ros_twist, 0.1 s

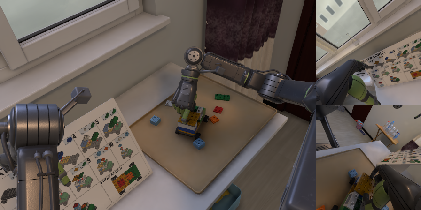R 471 -256 92, -1 -1 -100, -14 99 0, 30, tips 16 17 108, 16 78 109, 7 45 63, -10 43 56, -22 42 51. L 532 248 366, 0 0 -100, -100 0 0, 96, tips 15 12 123, 21 -106 124, 4 -106 125, -13 -107 122, -28 -104 102. Base. Camera 116 385 835, 45 -59 -67, -84 -53 -9

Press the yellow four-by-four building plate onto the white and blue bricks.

right_twist: {linear: {x: 0.000, y: 0.000, z: 0.000}, angular: {x: 0.00, y: 0.00, z: 0.00}}
right_gripper: {position: 0.015}
right_thumb: {thumb_x: 0.000, thumb_y: 0.000, thumb_z: 0.000}
right_index: {index_x: 0.000, index_y: 0.000, index_z: 0.000}
right_middle: {middle_x: 0.000, middle_y: 0.000, middle_z: 0.000}
right_ring: {ring_x: 0.000, ring_y: 0.000, ring_z: 0.000}
right_little: {little_x: 0.000, little_y: 0.000, little_z: 0.000}
left_twist: {linear: {x: 0.000, y: 0.000, z: 0.000}, angular: {x: 0.00, y: 0.00, z: 0.00}}
left_gripper: {position: 0.096}
left_thumb: {thumb_x: 0.000, thumb_y: 0.000, thumb_z: 0.000}
left_index: {index_x: 0.000, index_y: 0.000, index_z: 0.000}
left_middle: {middle_x: 0.000, middle_y: 0.000, middle_z: 0.000}
left_ring: {ring_x: 0.000, ring_y: 0.000, ring_z: 0.000}
left_little: {little_x: 0.000, little_y: 0.000, little_z: 0.000}
cmd_vel: {linear: {x: 0.000, y: 0.000}, angular: {z: 0.00}}
